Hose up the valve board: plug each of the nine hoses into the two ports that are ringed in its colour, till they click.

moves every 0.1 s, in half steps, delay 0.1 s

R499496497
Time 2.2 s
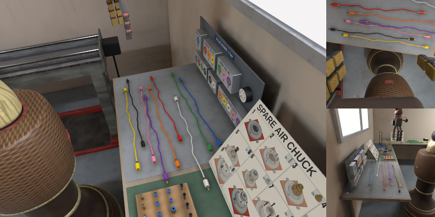C542 R458585455499600500539500408132e374472411

B503501500
B510503500
B519506500
B527508500
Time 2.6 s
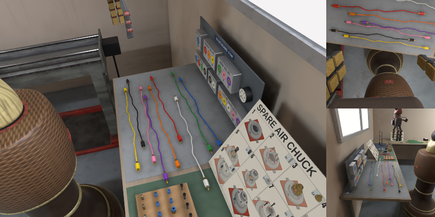C542 R460585457499600500539500408132e375472413

B532509500
B534510500
B534510500
B530509500
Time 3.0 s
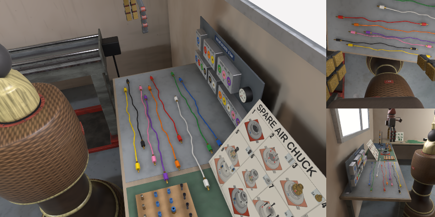C542 R473586468499600499539500408132e389472424

B523507500
B514505500
hold
R496496494
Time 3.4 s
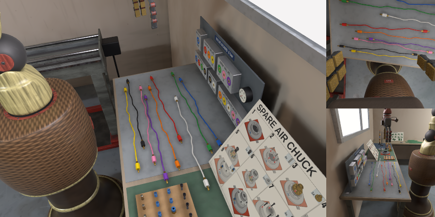C542 R478585472499600499539500408132e393472427

hold
hold
hold
hold
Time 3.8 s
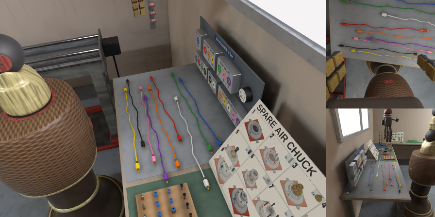C542 R478585472499600500539500408132e394472428

hold
hold
hold
hold
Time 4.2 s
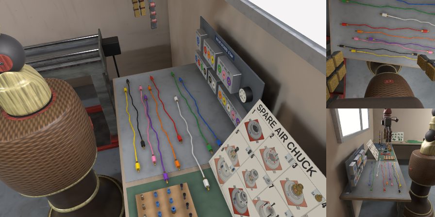C542 R478585472499600499539500408132e394472428

hold
R499506497e507510505
R499518497e508522503
R497530497e508536503
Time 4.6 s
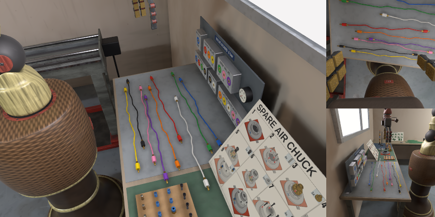C542 R478587472499600500539500408132e394472428

R499538497e508542503
R499546497e509546505
R499548497e509546505
R499544497e508544503
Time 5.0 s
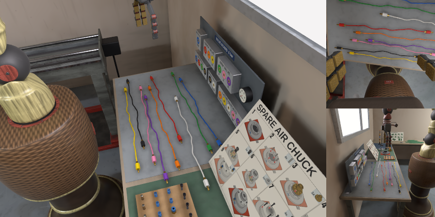C542 R478597472499600499539500408132e394481428

R499538497e506542502
R498534495e506542502
R498536495e506542502
R499538497e508542503
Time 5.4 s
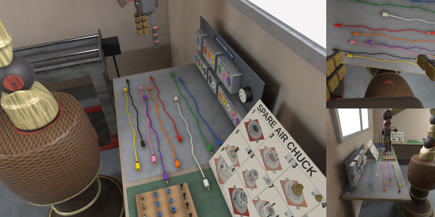C542 R478606472499600499539500408132e394490428

R499536497e507542505
R499534497e506542502
R499534497e506542502
R499536497e506542502
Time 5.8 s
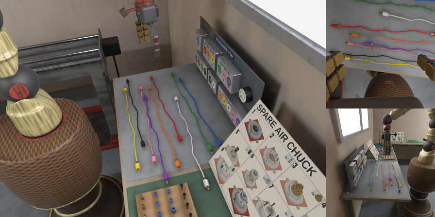C542 R478615472499600499539500408132e394501428

R499536497e508542503
R499538497e508542503
R499538497e508542503
R499534497e506542502
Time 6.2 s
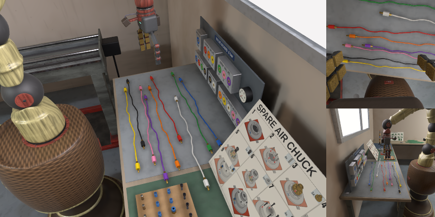C542 R478623472499600500539500408132e394507428

R499524497e502540501
R499512497e502528501
hold
R499498497
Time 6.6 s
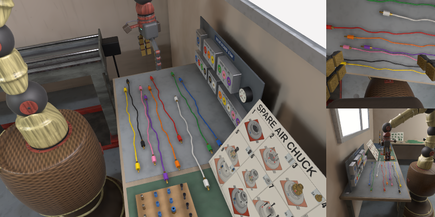C542 R478628472499600500539500408132e394515428

hold
hold
hold
R508500488500500500460
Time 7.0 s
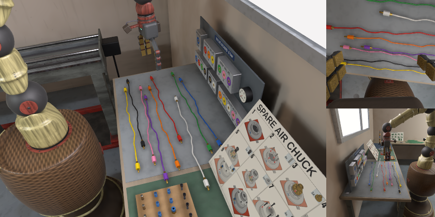C542 R478628472499600500539500408132e394515428

R519504477500502500460
R534512459500508500460
R544516448501516498500
R545518444501526498500
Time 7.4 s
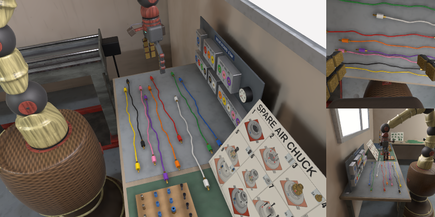C542 R484630466499600500535500406132e397516428

R540518448501532498460
R538518452501536498460
R540518453501536496460
R540518453499536496460
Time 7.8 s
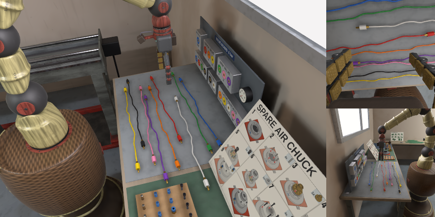C542 R493635456499600501511501401104e403518426

R538518452499538497460
R538518454499538497460
R538518454501536496460
R538520454501536496460
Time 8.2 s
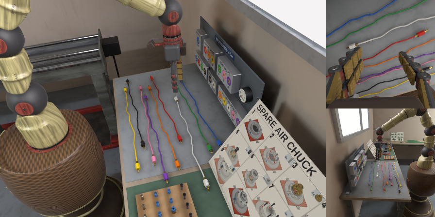C542 R502639446501600501482501402067e410520425

R538518452499536497464
R538520454499536497500
R537520456499536497500
R537520456499536496500
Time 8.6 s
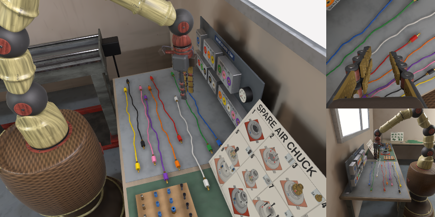C542 R511645436503600501456502410031e417523422

R537520456499536496500
R538520454499538497500
R537520456499538497500
R537522456499536497500
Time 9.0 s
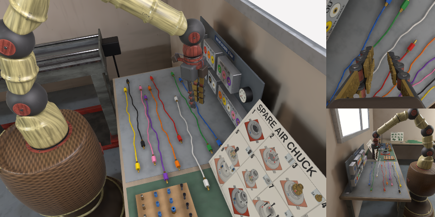C542 R520650427504600499433502426027e425527420

R536522458499536497500
R537522456499536497500
R536524458499536496500
R534526457499536497500
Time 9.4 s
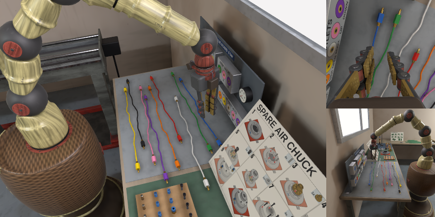C542 R529656416505600497413503450027e435534416

R534528459497536497500
R536532460497532497500
R533536461499526497500
R522534474499514497500
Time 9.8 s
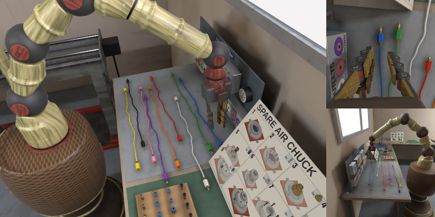C542 R537663408504600495405503470027e441539414

R508526488499506497500
R499510497
R498498499
hold
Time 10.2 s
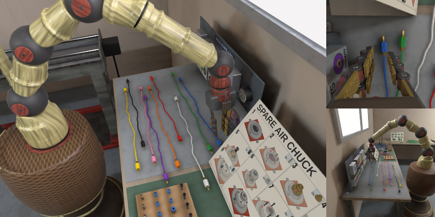C542 R539668405505600494403503475027e445543412

hold
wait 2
R497494503
R495492502
hold
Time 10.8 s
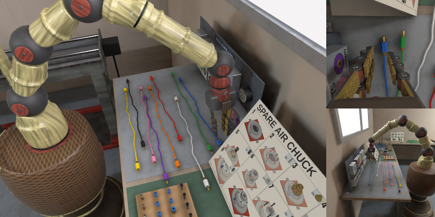C542 R539668405505600494403504475027e445543412

hold
hold
R497504503500500500495
R494512504
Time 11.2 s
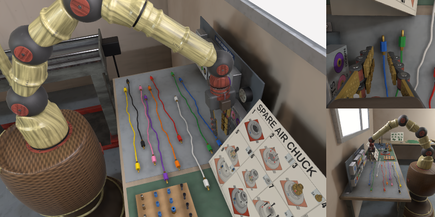C542 R539667405505600494403504475027e445543412

R492522504
R490528503500498500500
R490534503
R492534504
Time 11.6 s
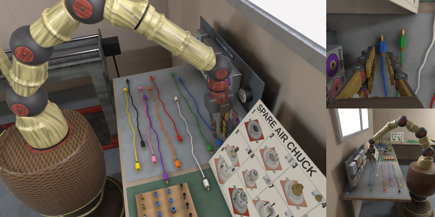C542 R538672406505600494403503474022e446545412

R495530502
R498522499
R498512499
R498504499
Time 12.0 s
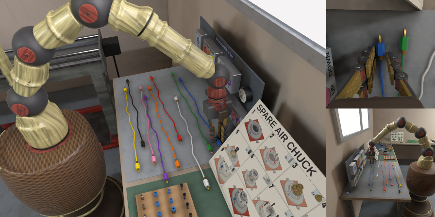C542 R537680406505600494404503474022e449548412

hold
R497500501500500500478
hold
hold
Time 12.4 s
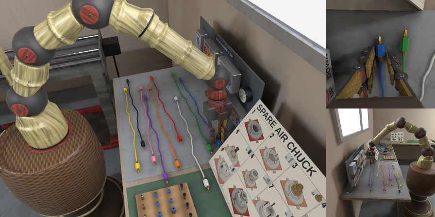C542 R537680406505600494404503474022e449548412

hold
hold
hold
hold
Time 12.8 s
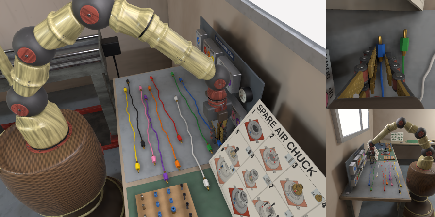C542 R537680406505600494404503474015e449548412

hold
hold
hold
hold
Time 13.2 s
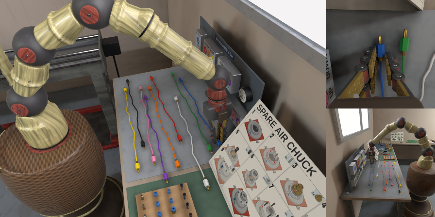C542 R537680406505600494404503474014e449548412

hold
R497486501
R496472505
R493452521500496500500
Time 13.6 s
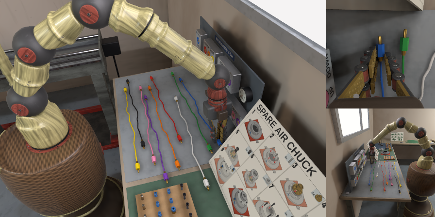C542 R537679406505600494404503474014e449548412

R488440538500492500500
R485428554500484500500
R484420564499476502500
R485416567499474502500
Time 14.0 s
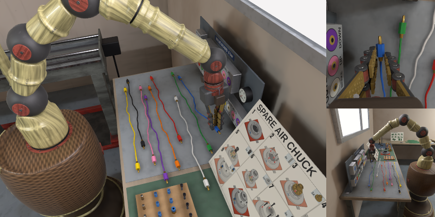C542 R535664417506600495407503463014e441539417

R483416566499474502500
R484414564500474500500
R486410563500474500500
R487410561501474503500
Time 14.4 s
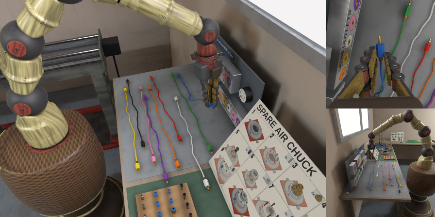C542 R532648429507600495415503447014e434533421

R486412563501476503500
R485414565499476502500
R483416566500474500500
R484420569500472500500
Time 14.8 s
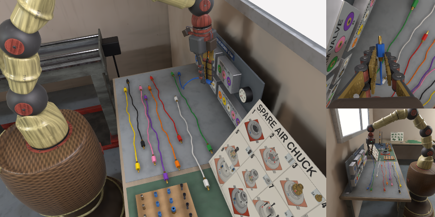C542 R529630443507600496427502432014e427528426

R483424572499470502500
R483434579499468502500
R482450587499466502500
R482470591500464500500
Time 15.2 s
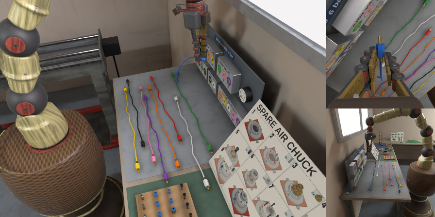C542 R525615460507600497444501417014e422524430

R480494591502464501500
R480514591502464501500
R482528591500464500500
R483540589500464500500
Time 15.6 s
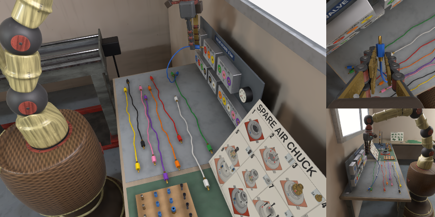C542 R521616483508600498472500404014e422526440

R483544589500464500500
R485544590502464501500
R485542590502464501500
R487532591501464498500
